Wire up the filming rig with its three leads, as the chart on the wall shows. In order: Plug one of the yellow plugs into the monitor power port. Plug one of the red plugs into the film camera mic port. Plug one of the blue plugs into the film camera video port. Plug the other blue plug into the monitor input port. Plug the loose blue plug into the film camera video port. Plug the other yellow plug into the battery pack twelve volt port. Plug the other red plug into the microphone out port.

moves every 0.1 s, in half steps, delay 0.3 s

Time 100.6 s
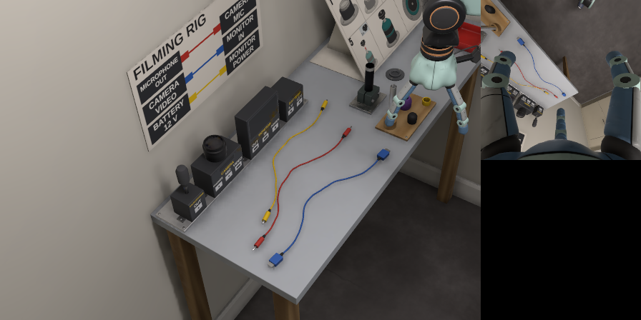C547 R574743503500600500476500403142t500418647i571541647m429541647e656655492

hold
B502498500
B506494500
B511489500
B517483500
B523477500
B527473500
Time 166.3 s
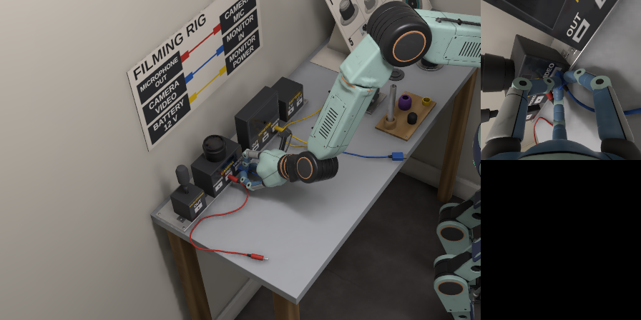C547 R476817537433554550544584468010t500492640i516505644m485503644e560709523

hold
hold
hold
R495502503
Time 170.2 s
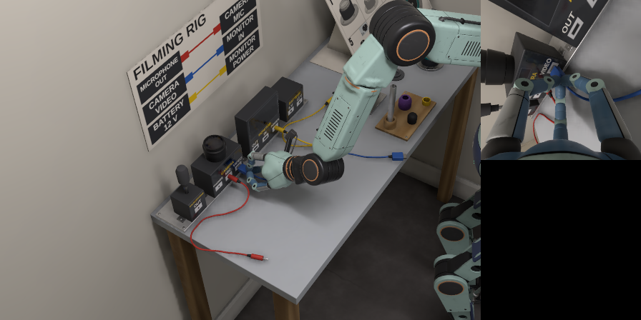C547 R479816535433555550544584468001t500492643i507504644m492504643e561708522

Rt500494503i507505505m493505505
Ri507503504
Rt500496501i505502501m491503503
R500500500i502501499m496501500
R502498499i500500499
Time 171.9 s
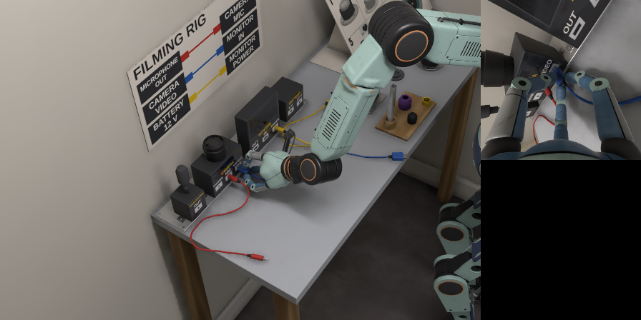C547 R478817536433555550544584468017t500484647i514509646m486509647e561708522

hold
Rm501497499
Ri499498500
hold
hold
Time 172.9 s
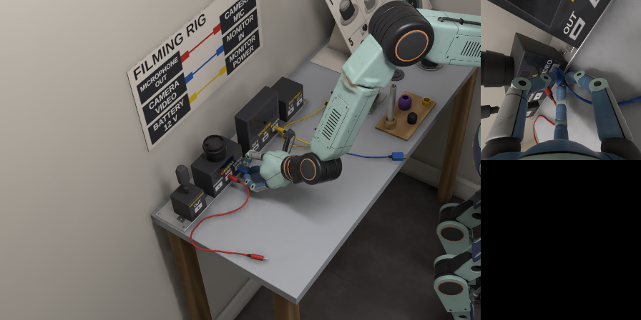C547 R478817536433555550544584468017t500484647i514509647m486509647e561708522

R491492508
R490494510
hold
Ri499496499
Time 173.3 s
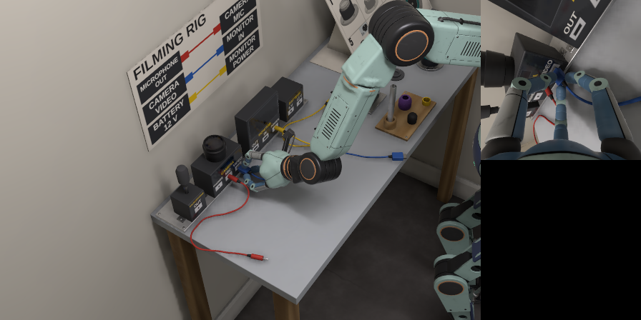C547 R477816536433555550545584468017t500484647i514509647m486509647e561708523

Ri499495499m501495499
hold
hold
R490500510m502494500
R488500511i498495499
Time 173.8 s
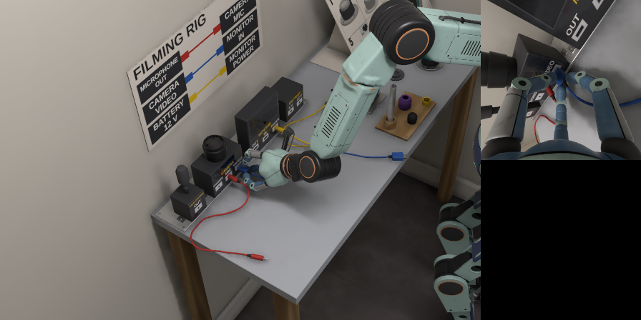C547 R477816536433555550545583468018t500484647i514510647m485509646e561708523

R488500511i497497499m504493499
R487500513
Ri496499499m506493497
Ri496500499m506496497
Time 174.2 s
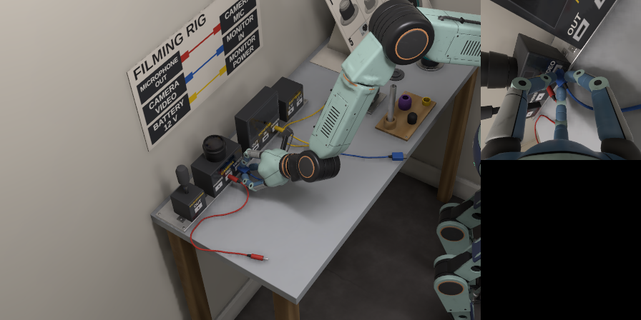C547 R476816536433555550545583468019t500484647i515505647m483511648e561708523

Ri495500499m506497497
Ri495501498m507498497
Ri494501498
Rt500498499i496503498m505501497
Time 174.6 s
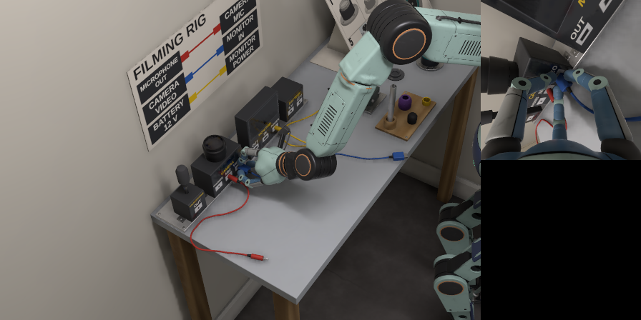C547 R475816538433555550544584468018t500484647i517505647m483504647e560708524

R498498501i496504498
Rt500496500i498506499m502504498
R500498500i498506499m502504498
R500498500t500494501i501507499m500506498
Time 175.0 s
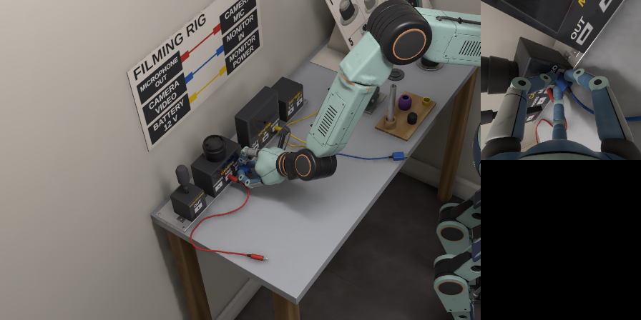C547 R475816538433555550544584468019t500482646i517506647m484505646e560708524

R502498499t500494501i501506499m499506499
R504500495t500493501i501504499m498506500
R507502493t500494501m497505500
R512504492t500502499i498497499m500499500
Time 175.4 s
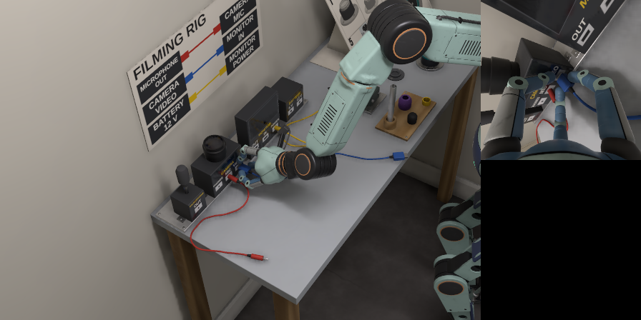C547 R475815538433555550544584468027t500479646i519514646m483511645e561708524

R512504489t500514495i488490494m510493495
R510504490t500521491i480484488m519487489
R510506493t500523488i475483483m525485484
R505506497t500509495i485490491m515491491
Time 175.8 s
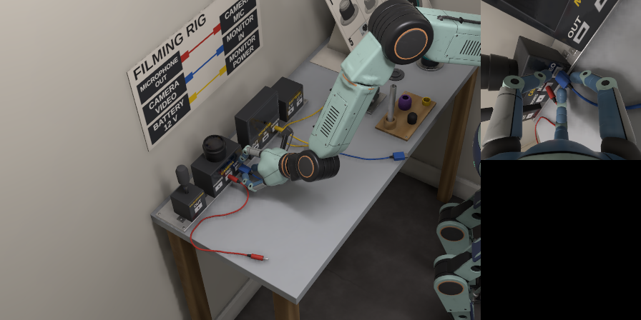C547 R477816536433555550544584468024t500480645i517512645m484510644e561708523

R500508500t500503500i491496496m509496496
Ri489496496m510496496
R498504501t500499501i495499499m505499499
R497502502t500493503i503503502m497503502
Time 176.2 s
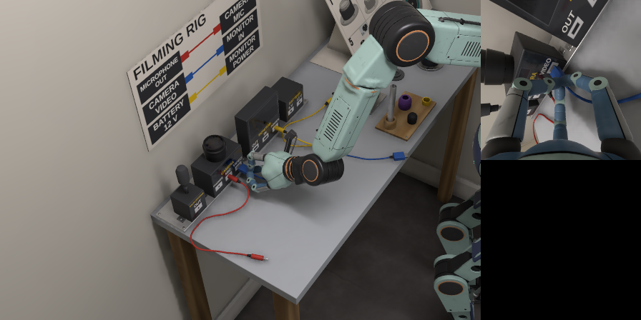C547 R479817535433555550544584468000t500493640i509503640m492503640e561708522

R496502505t500491504i507506504m493506504
R494502506
Rt500507498i492496497m508496497
R498500501t500521489i476487484m524486484
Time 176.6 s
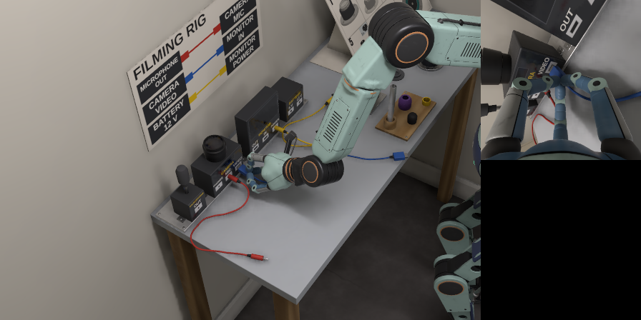C547 R478818536433555550544584468011t500486644i512506643m489506643e561709522

R498500501i476486483m524486483
R498500501t500513493i483491488m517490488
R498500501t500494505i506504506m493504506
Rt500495505i506503506m494503506
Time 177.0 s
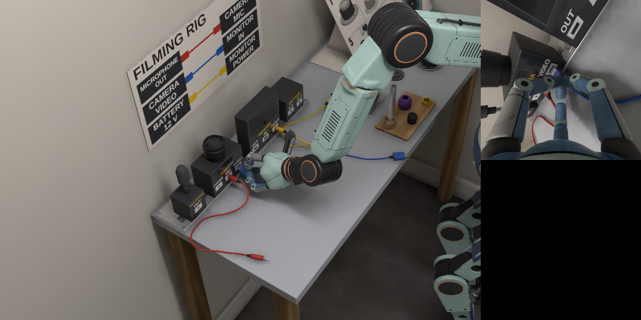C547 R478818536433555550544584468000t500493642i506503641m495503641e560709522

Rt500494504i506503505m493503505
Rt500503498i497498498m503498498
Rt500516491i482490487m518490487
Rt500523485i473485478m528485478
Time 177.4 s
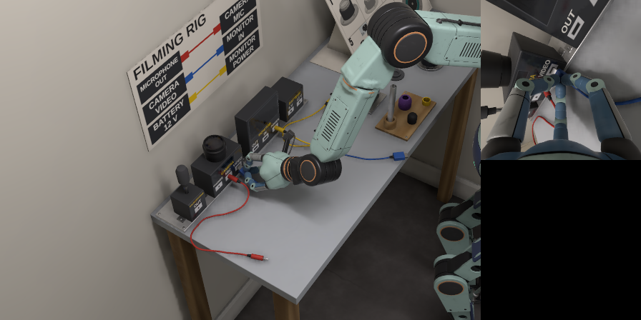C547 R477818536433555550544584468008t500488647i510505646m490505646e560709522

Rt500517490i479488484m521488484
Rt500509495i487493492m513493492
Rt500493503i507504504m494504504
R500498500499500498500m493505503
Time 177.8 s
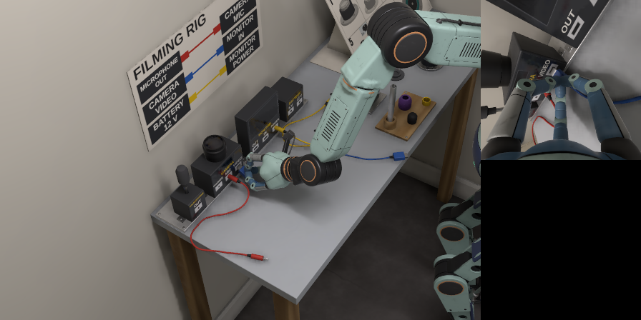C547 R477818536433555550544584468000t500493644i505503643m495503643e560709522

R500494500496500498500t500493502i508504503m493505503
R500494500t500494501i507504502m493505502
R498496501501500502500m496503501
R498498501503498505500t500494500i505503500m495503500
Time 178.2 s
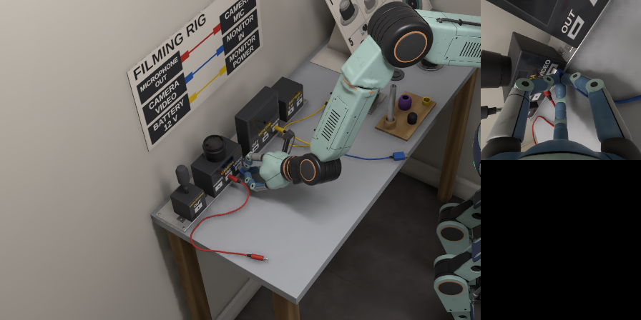C547 R477817536433556550545583467009t500487646i511506646m489506646e561708523

R497498499506498508500t500497500i502502500m497502500
R498498501506500508500t500495500i504503500m495503500
R498498501506500508500t500498500i502502500m497502500
R498500501506500508500t500495500i505503500m494503500
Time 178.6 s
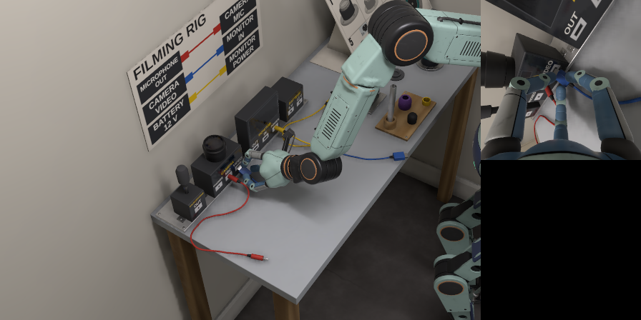C547 R477817536431552550542586469022t500481646i516509647m484510646e561709522

R498504501506500506500m494502501
R497508502505500504500m494502501
R495510503m495502501
R493512504
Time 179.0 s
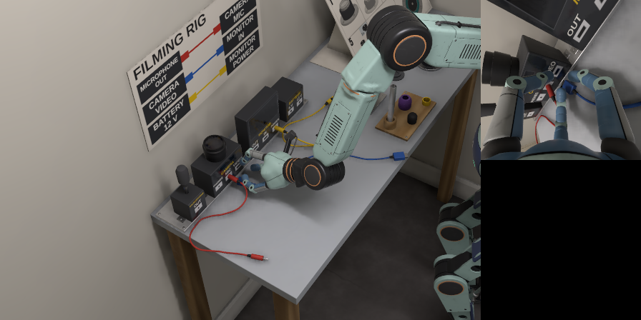C547 R477816537429547552538588473031t500476646i520512647m480512646e560711521

R493512504
hold
hold
R497502492497490495500t500498500i501501500m497503501
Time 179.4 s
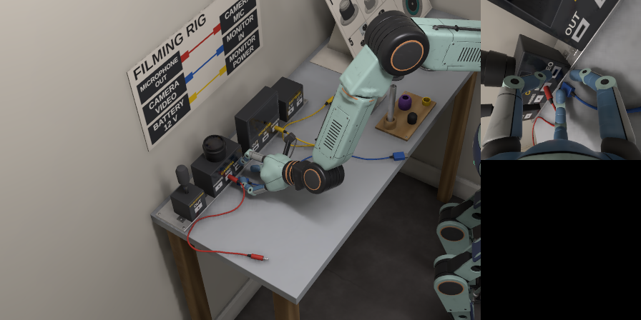C547 R476819537428545552537589473035t500475646i522512647m477512646e559714521

R495502486492476488500
R495504489491472487500m497504501
R496508493493474486500m498504501
R495512496495482489500
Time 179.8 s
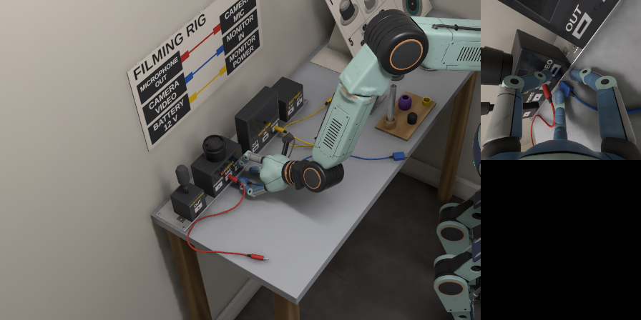C547 R475819536426550545543587475036t500474646i522513647m476512646e559711524

R494510499496488493500m501501500
R497508502m502498499
R497506502t500506500i495497500m506497500
R497506499t500512500i490494500m511495500
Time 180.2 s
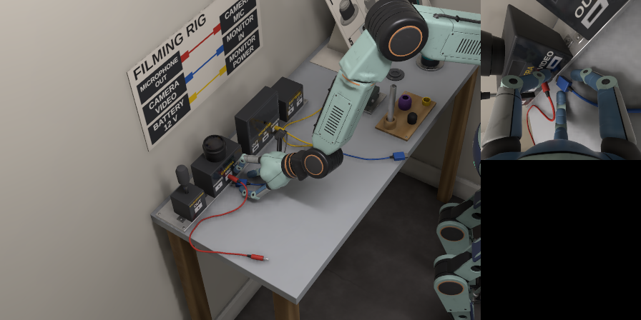C547 R474821534424557532553582478038t500473646i523513647m475514647e559709528

R498506501t500512500i490495500m511495500
R498506501t500503499i498499499m504499499
R498504501t500504496i490496494m510496494
R498504501t500513491i478489485m523490485
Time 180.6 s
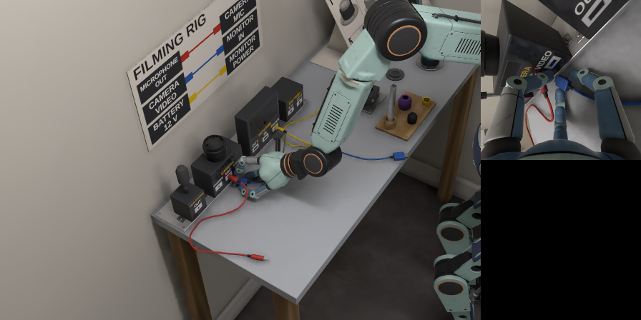C547 R474822534424558531553582478021t500485647i517508648m481508648e559709528

Rt500523485i467483475m533484475
Rt500520487i467484474m534484474
Rt500511493i469489477m533487476
Rt500509494
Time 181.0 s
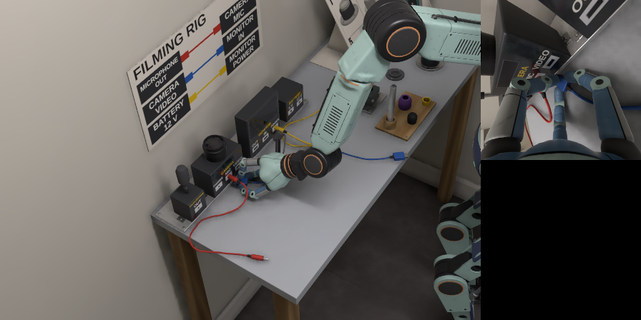C547 R474823534424558531553582478009t500495639i514502643m483504644e559710528

Rm534487475
Ri469490477
hold
R504492499
R511484498t500509495
R515480497500512500500m534488475
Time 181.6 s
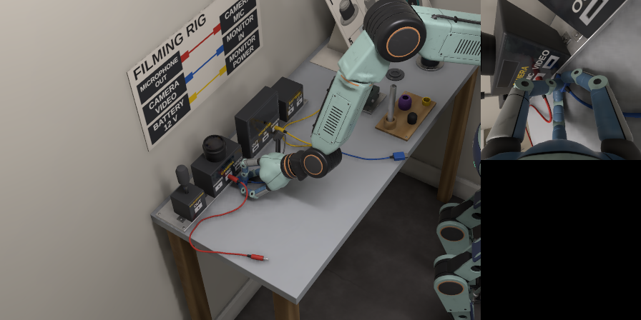C547 R474823534424557531553582478007t500496638i514501643m483504644e559710528

R518480498500526500500t500511493i468488477m534487475
R518482498500534500500t500512493
R516482499502532499500
R510488500502520499500i468488476m535486475
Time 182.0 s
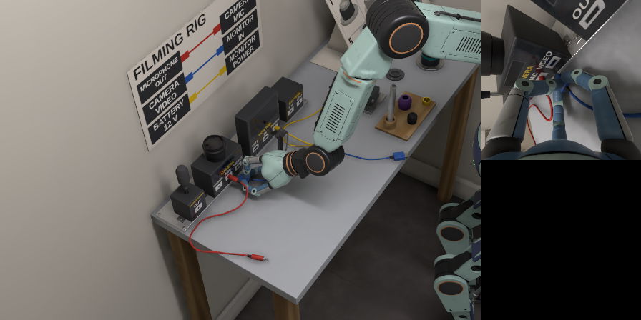C547 R476819534426557536551582474007t500497638i514501643m483503644e561707526

Rt500512492
hold
hold
R495500503501508504500
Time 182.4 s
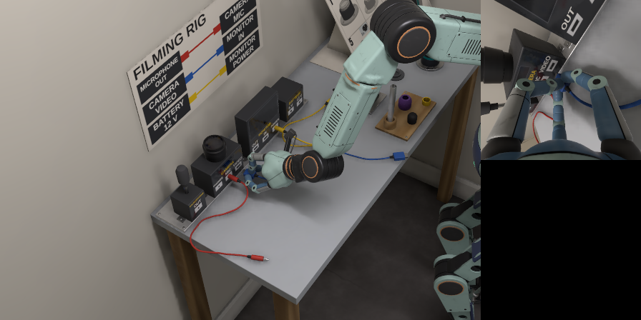C547 R479817534434557549546582466007t500497639i514501643m483503645e562706522

R490500507502518506500
R491500508502520506500i467488475m536486473
R491500508502520506500
R488500508501512504500
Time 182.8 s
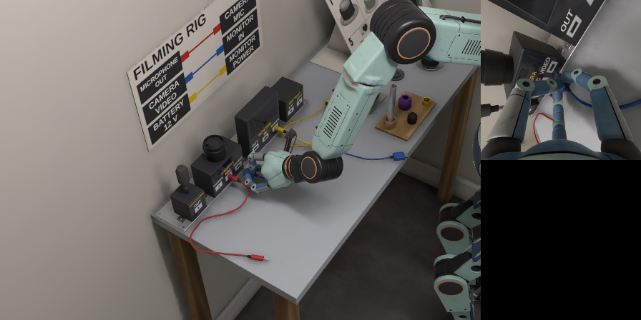C547 R478817535436556553542583464007t500497639i514501643m483503645e561709521

R488500508
R490500507501500502500
R491500504
hold
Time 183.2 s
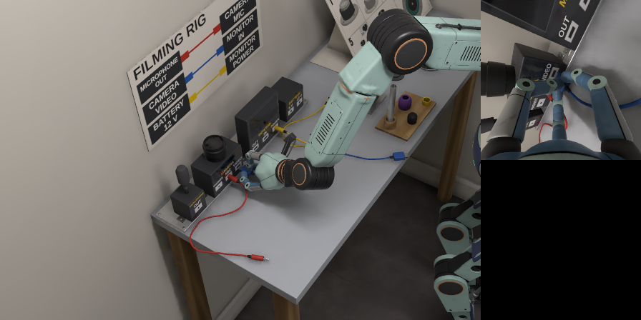C547 R476816537440554559536584460007t500497639i514501644m483503645e560712520

hold
hold
R493504504
R492504506
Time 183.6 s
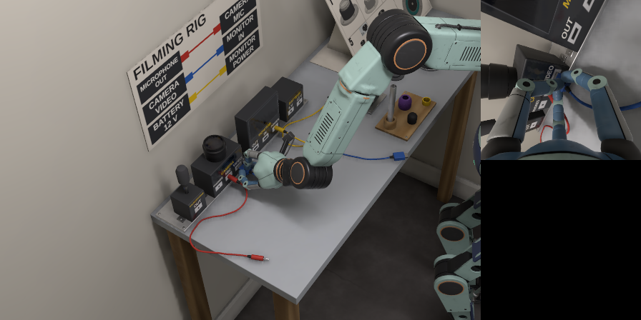C547 R476816537439553559536585461006t500498639i514501644m484503645e560712521

R488504508
R485504510
hold
hold
hold
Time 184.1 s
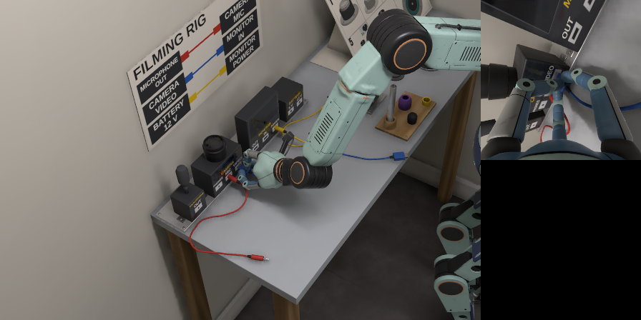C547 R475816538439553559536585461006t500498638i514501643m484503645e560712521

R488504508
hold
hold
Rt500510494i467491477m534485474
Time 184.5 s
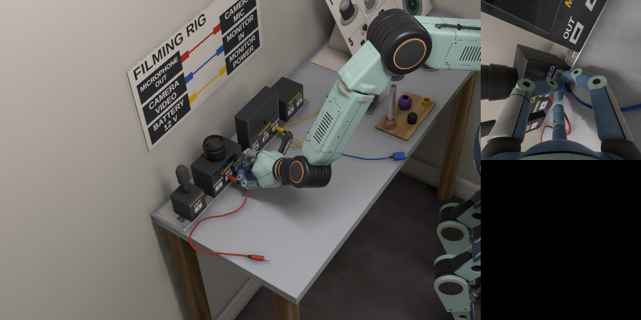C547 R475816538439553558536585461006t500498638i514501643m484504645e560712521

R497502507t500501500i484495488m521491485
Rt500486511i506506505m499502501
R503496498t500476515i518515512m485509507
R505496497t500476516i518516510
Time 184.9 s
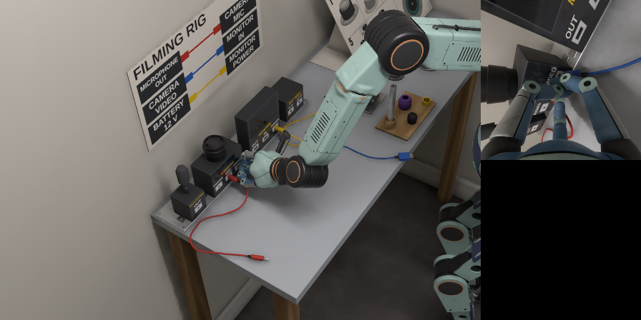C547 R474817539439553559536585461002t500512628i499488633m498500639e559713522

Rt500477515i509511507m492508505
R502500496501496502500t500481508i508509503m492509503
R504504495504492502500i503508502m491508503
R507508493507486503500t500492501i503507501m491508502
